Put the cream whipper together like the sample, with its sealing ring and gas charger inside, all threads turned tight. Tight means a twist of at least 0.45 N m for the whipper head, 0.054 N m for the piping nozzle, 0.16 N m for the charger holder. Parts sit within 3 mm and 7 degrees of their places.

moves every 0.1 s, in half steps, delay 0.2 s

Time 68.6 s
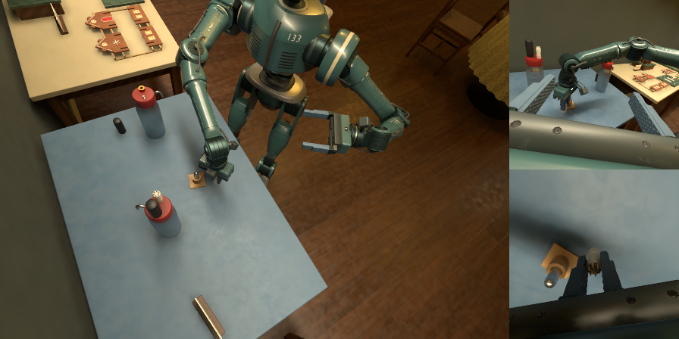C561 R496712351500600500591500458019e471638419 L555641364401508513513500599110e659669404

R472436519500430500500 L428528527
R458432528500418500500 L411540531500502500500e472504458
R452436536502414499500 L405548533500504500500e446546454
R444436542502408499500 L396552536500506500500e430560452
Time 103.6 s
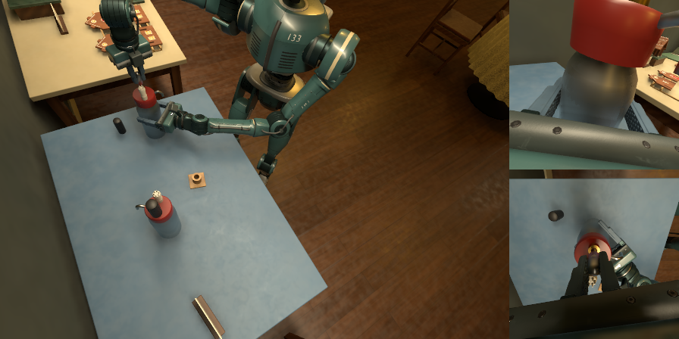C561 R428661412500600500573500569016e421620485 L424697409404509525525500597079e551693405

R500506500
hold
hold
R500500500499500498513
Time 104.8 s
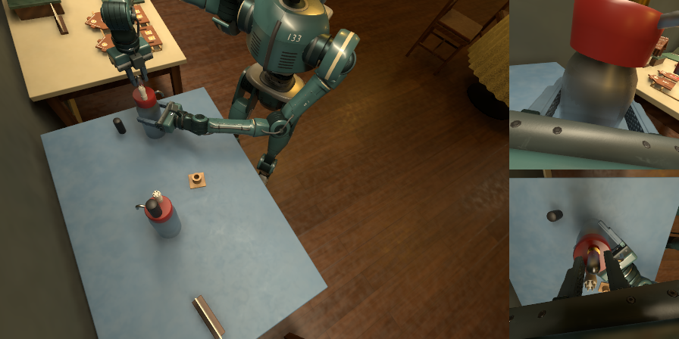C561 R428662412500600500573500569029e420621486 L424697409404509525525500597079e551693405

R488476513
R474506522500498500507
R454544526500496500500
R437574519500490500511
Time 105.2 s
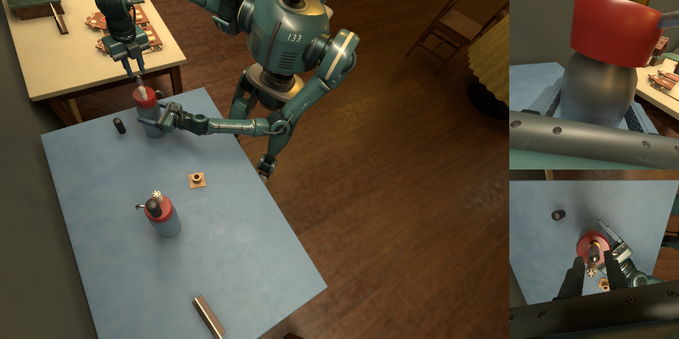C561 R427654413500600500573500569029e421617486 L424697409404509525525500597079e551693405

R428594501500486500500
R425602483500484500508
R429608466501482502500
R436606455500482503500
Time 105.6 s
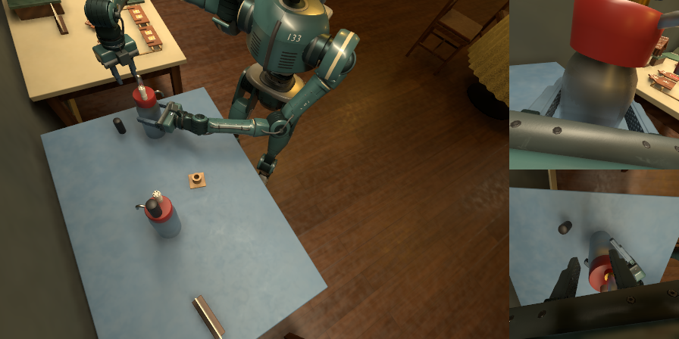C561 R415668416501600500568500573044e419624491 L424697409404509525525500597079e551693405

R448598455498484501500
R462584461498488501500e506524445
R477562473
R490538485
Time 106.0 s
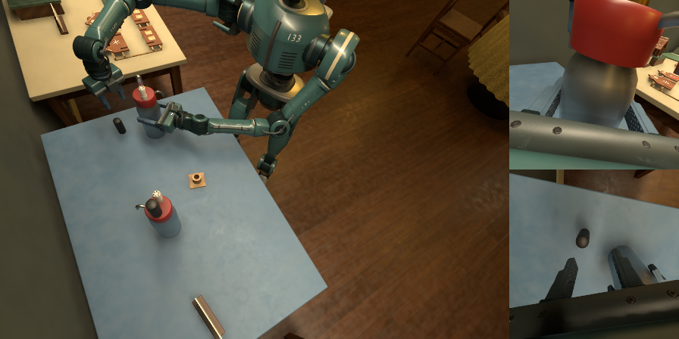C561 R401691408501600501558499581052e419632481 L424697409404509525525499597079e551693405

R499518496 L498500501
hold
hold
hold
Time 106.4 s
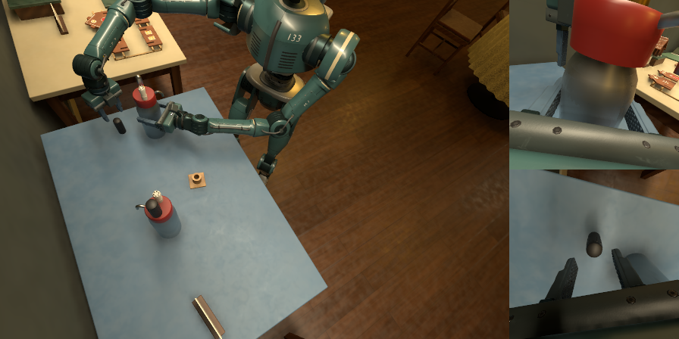C561 R398701404500600500556500583052e420635475 L424697409404509525525499597079e551693405

R498512501
R498528501
R498546501
R500554500
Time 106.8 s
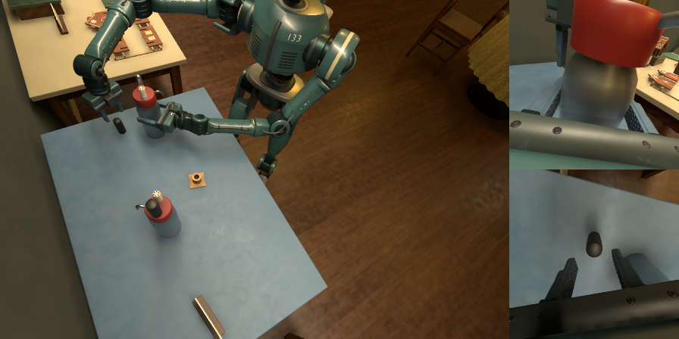C561 R398701404500600500556500583052e420635475 L424697409404509525525500597079e551693405

R500546503
R498530501
R500514500
hold
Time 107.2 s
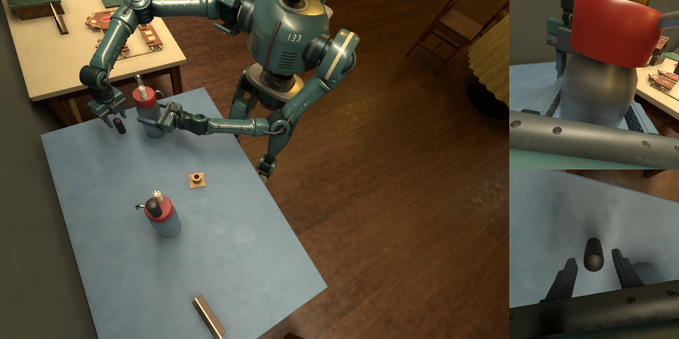C561 R398712404500600500556500583052e421639474 L424697409404509525525500597079e551693405

hold
R500498500500498500466
hold
R500500500500500500500
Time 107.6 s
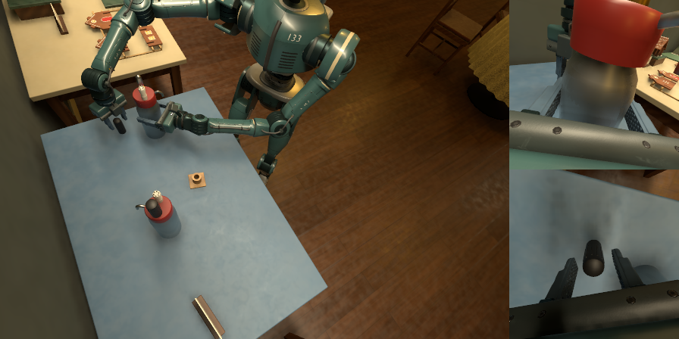C561 R398714404500600500556500583052e421640474 L424697409404509525525500597079e551693405

hold
hold
hold
hold
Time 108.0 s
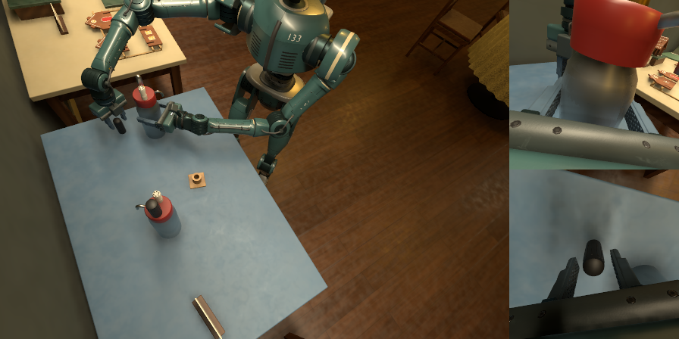C561 R398713404500600500556500583043e421640474 L424697409404509525525500597079e551693405

hold
hold
hold
R500486500
R499470498
